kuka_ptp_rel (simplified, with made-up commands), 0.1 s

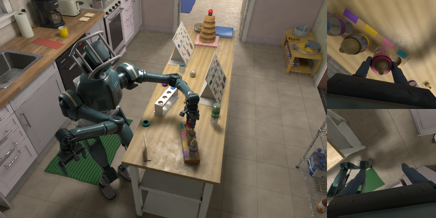R joints 85 -24 62 115 83 115 78, 350 -395 254, 0 -1 -100, 16 -99 1, 110. L joints 71 50 -61 85 -103 103 100, 518 321 143, 0 0 -100, -94 35 0, 55. Torso joints 371. Base. Camera 1183 -608 1297, -52 53 -67, 72 70 0

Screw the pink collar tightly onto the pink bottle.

R: PTP_REL {A1 0.01, A2 0.01, A3 0.00, A4 -0.05, A5 0.00, A6 0.00, A7 0.04}
L: PTP_REL {A1 -0.41, A2 -0.18, A3 0.56, A4 -0.05, A5 -0.34, A6 0.21, A7 9.43}
L: GRIP(43.7)
